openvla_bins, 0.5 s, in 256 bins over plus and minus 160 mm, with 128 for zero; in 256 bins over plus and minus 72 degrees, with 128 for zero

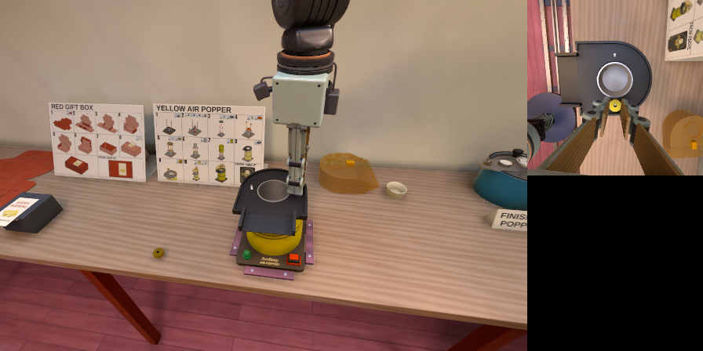R 75 12 536, 3 78 62, 29 -60 75, 23. Base. Camera 545, -3 -78 -62

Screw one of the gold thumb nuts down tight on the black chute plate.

129 128 128 130 189 176 1 128 128 128
